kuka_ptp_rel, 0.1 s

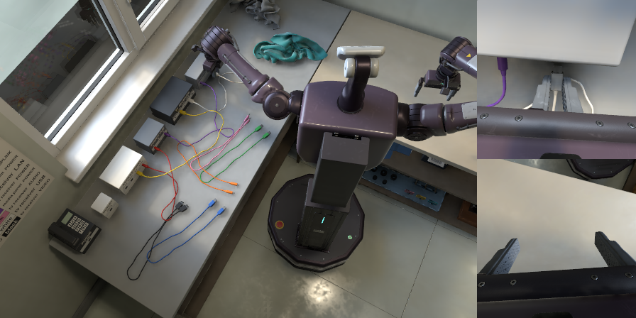R joints 3 120 4 135 -72 26 139, 329 -335 233, 0 0 -100, 0 100 0, 110. L joints -55 127 -2 75 -30 32 6, 446 586 49, 1 2 -100, 95 -31 0, 16. Torso joints 707. Base. Camera -653 117 1561, 40 16 -90, 20 -98 -8

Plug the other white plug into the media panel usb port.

L: PTP_REL {A1 -0.53, A2 0.01, A3 0.11, A4 -0.70, A5 0.22, A6 0.38, A7 -0.12}
L: GRIP(0.0)
